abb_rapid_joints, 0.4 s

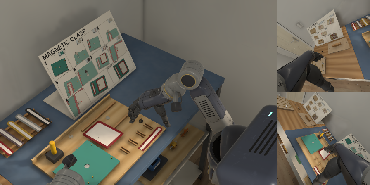R joints 97 53 -41 114 70 -107 -10, 324 -458 246, 0 0 -100, 100 0 0, 96, tips 15 -12 123, 21 106 124, 4 106 125, -13 107 122, -28 104 102. L joints -53 64 30 81 -45 -98 7, 547 -44 268, 0 0 -100, -100 0 0, 96, tips 15 12 123, 21 -106 124, 4 -106 125, -13 -107 122, -28 -104 102. Torso joints 582. Base. Camera 201 367 1167, 14 -71 -69, -98 -19 0
T_ROB_R: MoveAbsJ [97.1,53.2,-40.6,113.5,69.8,-106.7,-10.2], vmax, fine, tool0;
T_ROB_R: g_MoveTo 96.0;
T_ROB_R: Set_thumb [14.9,-12.0,123.1];
T_ROB_R: Set_index [21.1,105.6,124.2];
T_ROB_R: Set_middle [3.9,106.3,125.3];
T_ROB_R: Set_ring [-12.6,106.7,121.6];
T_ROB_R: Set_little [-28.2,104.3,102.2];
T_ROB_L: MoveAbsJ [-53.2,64.1,30.4,80.9,-44.9,-97.6,6.5], vmax, fine, tool0;
T_ROB_L: g_MoveTo 96.0;
T_ROB_L: Set_thumb [15.1,12.0,123.1];
T_ROB_L: Set_index [21.1,-105.7,124.2];
T_ROB_L: Set_middle [4.0,-106.2,125.3];
T_ROB_L: Set_ring [-12.5,-106.9,121.5];
T_ROB_L: Set_little [-28.1,-104.4,102.2];
Set_torso [582.0];
Set_base [0.0,0.0,0.0];

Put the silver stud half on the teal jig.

T_ROB_R: MoveAbsJ [97.4,53.2,-40.3,114.5,70.2,-107.2,-9.7], vmax, fine, tool0;
T_ROB_L: MoveAbsJ [-53.4,63.8,30.4,82.1,-44.9,-98.1,6.0], vmax, fine, tool0;
Set_base [62.8,-70.1,8.9];
